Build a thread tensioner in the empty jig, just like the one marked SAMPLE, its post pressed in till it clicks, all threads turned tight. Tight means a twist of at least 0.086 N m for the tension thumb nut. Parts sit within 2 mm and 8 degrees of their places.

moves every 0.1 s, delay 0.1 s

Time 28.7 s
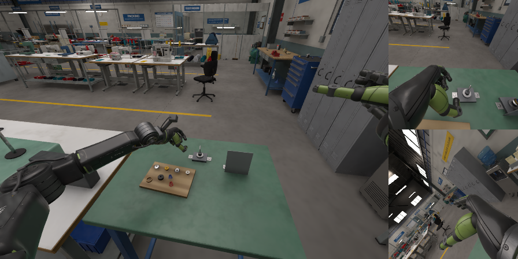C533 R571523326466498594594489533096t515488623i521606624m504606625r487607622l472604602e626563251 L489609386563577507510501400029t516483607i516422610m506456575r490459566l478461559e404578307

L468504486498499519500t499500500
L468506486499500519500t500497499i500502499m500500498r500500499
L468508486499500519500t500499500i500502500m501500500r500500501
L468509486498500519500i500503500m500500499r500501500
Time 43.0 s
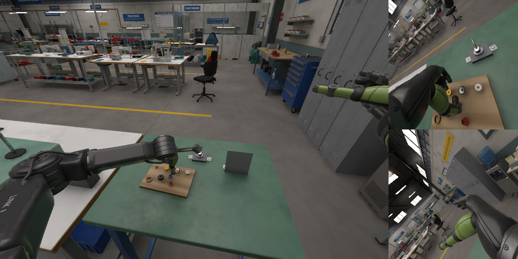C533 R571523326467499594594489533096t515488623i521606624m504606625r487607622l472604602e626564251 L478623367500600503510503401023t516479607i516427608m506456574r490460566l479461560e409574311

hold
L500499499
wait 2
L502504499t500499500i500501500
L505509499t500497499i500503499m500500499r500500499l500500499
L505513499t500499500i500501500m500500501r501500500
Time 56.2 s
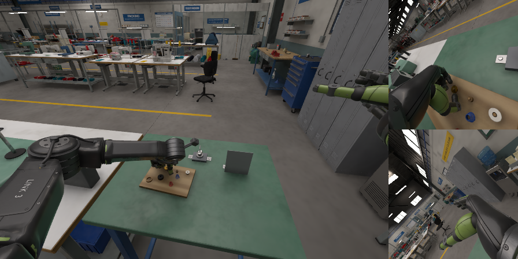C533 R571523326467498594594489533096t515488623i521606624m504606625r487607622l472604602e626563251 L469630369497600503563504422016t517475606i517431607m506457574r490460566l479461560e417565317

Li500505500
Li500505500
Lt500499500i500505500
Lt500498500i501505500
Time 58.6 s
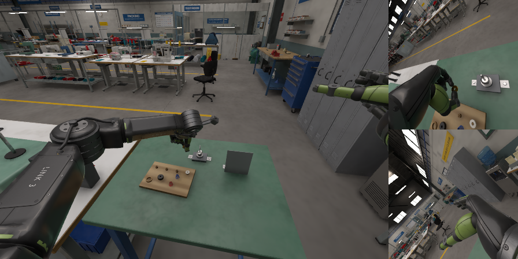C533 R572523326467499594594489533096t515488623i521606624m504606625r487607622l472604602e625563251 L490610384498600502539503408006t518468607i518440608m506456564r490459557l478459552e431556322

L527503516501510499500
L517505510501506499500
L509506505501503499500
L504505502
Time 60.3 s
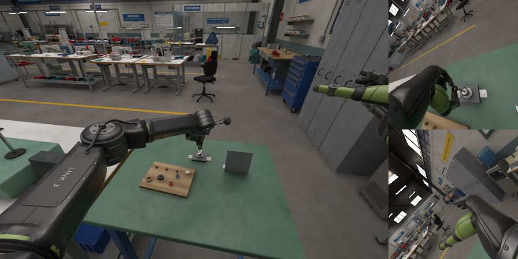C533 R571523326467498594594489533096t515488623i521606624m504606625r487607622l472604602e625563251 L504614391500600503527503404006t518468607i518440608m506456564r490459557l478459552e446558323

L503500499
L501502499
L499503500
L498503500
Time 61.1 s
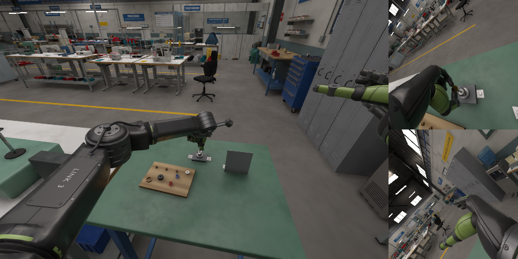C533 R571523326467498594594489533096t515488623i521606624m504606625r487607622l472604602e625563251 L505616391500600503527503404006t518468607i518440608m506456564r490459557l478459552e447560323

L499505499
L499505499
L499504499
L499504499
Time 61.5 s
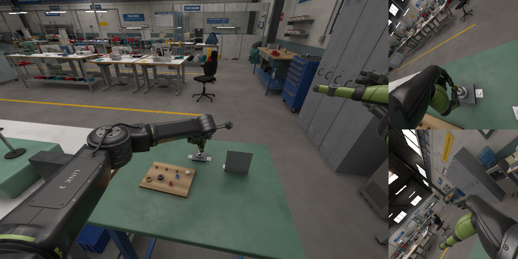C533 R571523326467498594594489533096t515488623i521606624m504606625r487607622l472604602e625563251 L505619391500600503527503404006t518468607i518440608m506456564r490459557l478459552e448561323

L499504499
L499505499
L499505499
L499505499
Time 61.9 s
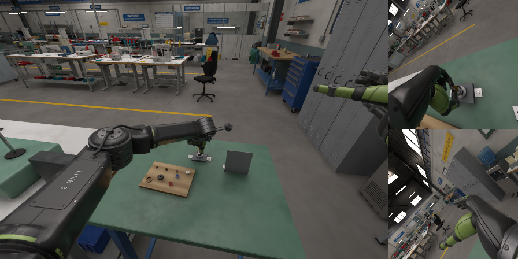C533 R571523326467498594594489533096t515488623i521606624m504606625r487607622l472604602e625563251 L505621391500600503527503404006t518468607i518440608m506456564r490459557l478459552e448562323

L499504499
L499504498
L499503499
hold
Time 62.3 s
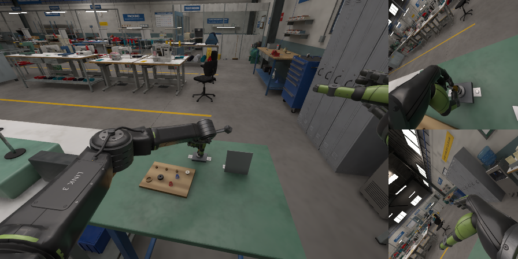C533 R571523326467498594594489533096t515488623i521606624m504606625r487607622l472604602e625563251 L505624391500600503527503404006t518468607i518440608m506456564r490459557l478459552e448563323

L499499499
hold
hold
Lt500498500i500503501r500499500
Lt501503506i498494510m500500501
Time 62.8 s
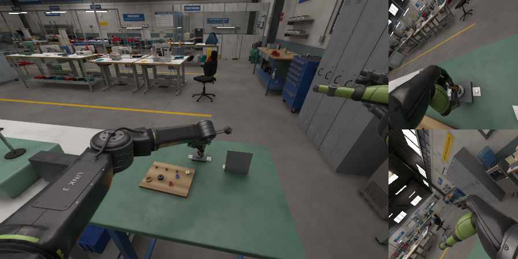C533 R571523326467498594594489533096t515488623i521606624m504606625r487607622l472604602e625563251 L505624391500600503527503404006t518468607i518440608m506456564r490458557l478459552e448564323

Lt499519516i496475517m500501505r500500502l500500501
Lt500536516i496463514m500500506r500503503
Lt500537509i500466505m500500506r500502506l501502506
Lt499522501m500500506r500500504l500501503
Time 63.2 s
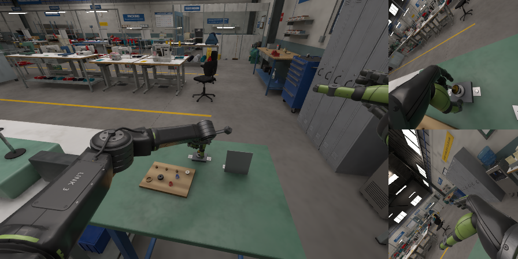C533 R571523326467498594594489533096t515488623i521606624m504606625r487607622l472604602e625563251 L505624391500600503527503404048t518495624i514409626m506456570r490460560l478459553e448564323

Lt497510499i501492499r500500504
Lt497504499i500495499l500500502
Lt499503499r500500502l501500502
Lr500500502
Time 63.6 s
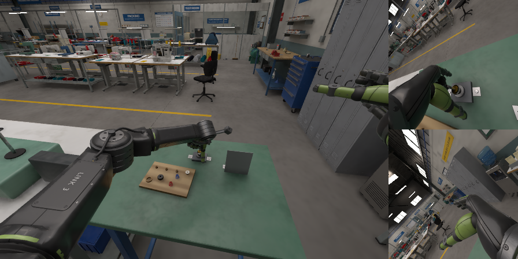C533 R571523326467498594594489533096t515488623i521606624m504606625r487607622l472604602e625563251 L505624391500600503527503404071t515511623i515395624m506456574r490460565l478461557e448564323

Lt500497501i500502501l501500502
L498494499t500483502i500511502
L498487499t500484501i500511501
L497475498t500488500i500513500
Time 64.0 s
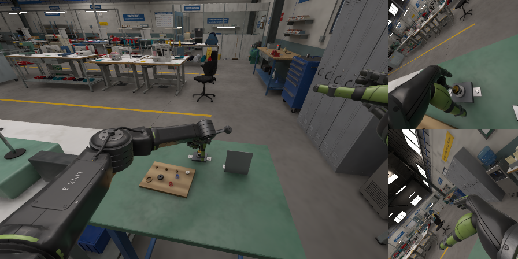C533 R571523326467498594594489533096t515488623i521606624m504606625r487607622l472604602e625563251 L505623391500600503527503404058t515502625i515402626m506456575r490460566l479461560e448563323

L495464497t500492499i500511500
L490464493499504497500t500487500i500513500
L484473487499509493500t500486500i500513500
L478485482498512489500t500488500i500512500
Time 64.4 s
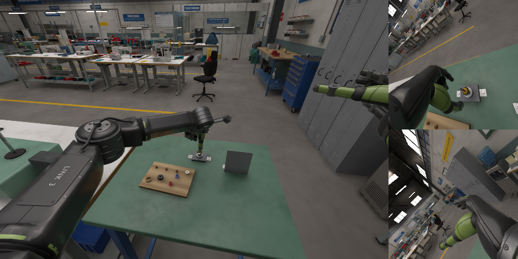C533 R571523325467498594594489533096t515488623i521606624m504606625r487607622l472604602e625563251 L503610389503600503523502403035t515487624i515418625m506456575r490460566l479461560e443557323

L476494480498514487500t500491500i500512500
L476502479498515487500t500492500i500507500
L477505478498515487500t500498500i500505500
L477508478498515487500t500497500i500503500
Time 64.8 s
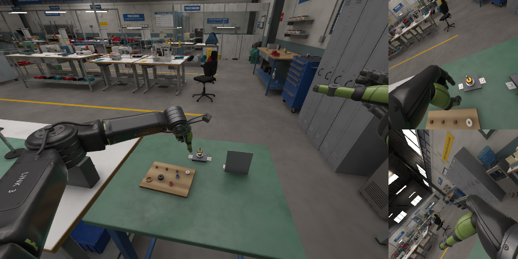C533 R571522326466498594594489533096t515488623i521606624m504606625r487607622l472604602e626563251 L494608381520598498503498400017t515475625i515430625m507456575r490460566l479461560e421558319

L477510478498515487500t500498499i500504499m500500499r500500499
L477512478497515487500t500499500i500501500m499500500
L478512479497515487500t500498500i500503500
L478514479498515487500t500494499i500506499m500500497r500499498l500500498
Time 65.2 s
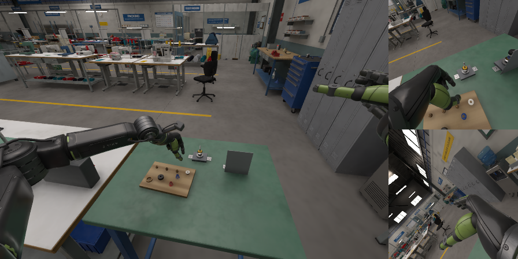C533 R571523326466498594594489533096t515488623i521606624m504606625r487607622l472604602e626563251 L485612371537592489480496402014t515474624i515433625m506456574r490460566l479461560e402563309

L478514479498514487500t500499500i499500500m501500500r500499500l500501500
L482514483499512489500m500500501r500500501
L487514488499509492500l500500501
L493511492499505495500i500499500
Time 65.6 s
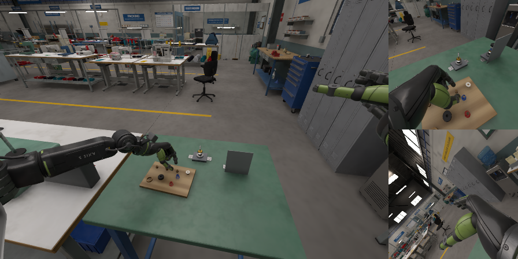C533 R571522326466498594594488533096t515488623i521606624m504606625r487607622l472604602e626563251 L478618363549585479462499408012t515472624i515434625m506457574r490460566l479461560e391567299

L497508496
hold
hold
L501499498
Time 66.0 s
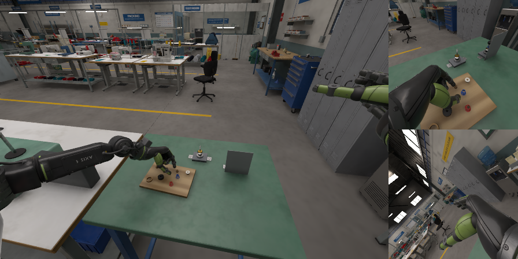C533 R572523326467499594594489533096t515488623i521606624m504606625r487607622l472604602e626563251 L476621362551583477459500409013t515473624i515434625m506456574r490460566l478461560e389570297

hold
L500499499
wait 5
L501499499
hold
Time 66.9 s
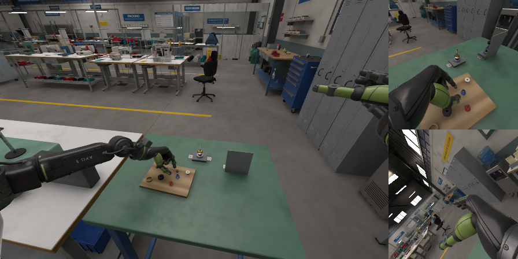C533 R572523326467498594594489533096t515488623i521606624m504606625r487607622l472604602e626563251 L476621362551583477459500409013t515473624i515434625m506456574r490460566l478461560e389570297

L501499499
hold
hold
L504502496t500498500i500501500
L509507494t500494499i500505499m500500498r500500498l500500498
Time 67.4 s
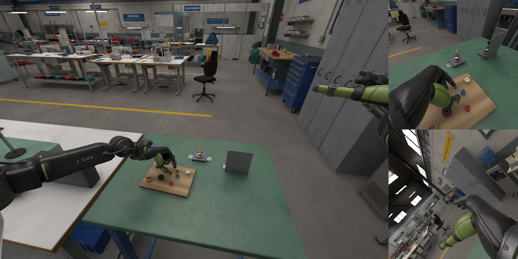C533 R572523326467498594594489533096t515488623i521606624m504606625r487607622l472604602e626563251 L477621362551583477459500409013t515473624i515434625m506456574r490460566l478461560e390570297

L512510493500501500500t500497500i500502500m500500499r500500499l501500500
L511510493t500501500i500500501m500500501r500500501
L508507494i500498501m500500501r500500501l500500501
L505504495
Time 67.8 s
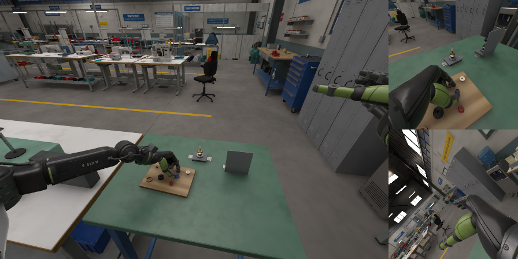C533 R572523326467499594594489533096t515488623i521606624m504606625r487607622l472604602e626563251 L481626360551583477458500409009t515470624i515435626m506457574r490460566l479461559e391571298

hold
L501500499
hold
hold
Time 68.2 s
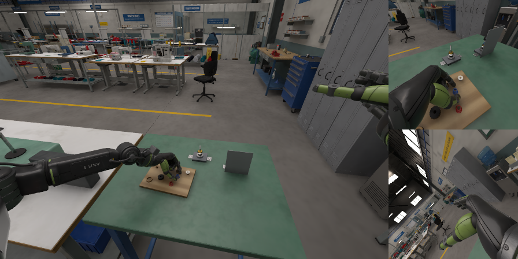C533 R571523326467498594594489533096t515488623i521606624m504606625r487607622l472604602e626563251 L482627359551583477458500409011t515471624i515435626m506457574r490460566l478461560e391572299

Lt500495500i500507499
hold
hold
Lt500496500i501504500
hold
